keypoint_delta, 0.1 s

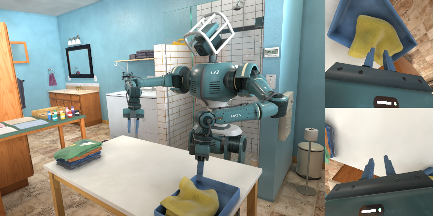R -179 354 1148, -10 98 -14, 99 11 2, 28. L 115 414 744, -13 98 -14, -15 -16 -98, 25. Base. Camera 1382, -1 20 98, 100 5 0

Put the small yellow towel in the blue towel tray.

R500500500 L507503498506501499492499510 B500500500
